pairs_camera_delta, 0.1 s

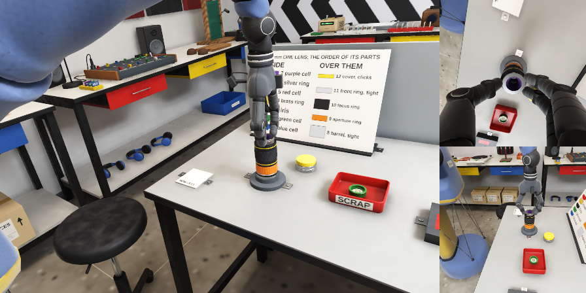R 116 -32 793, 11 90 42, 35 -44 83, 41, tips 0 -32 176, 15 31 179, -15 31 178. Camera 468, -12 -90 -43

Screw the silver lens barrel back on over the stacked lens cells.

position x=+0 y=+0 z=-1 rotation rx=-0.6 ry=-4.1 rz=-1.8 grip=+7 thumb thumb_x=+0 thumb_y=-4 thumb_z=+0 index index_x=+0 index_y=+4 index_z=+0 middle middle_x=+0 middle_y=+4 middle_z=+0
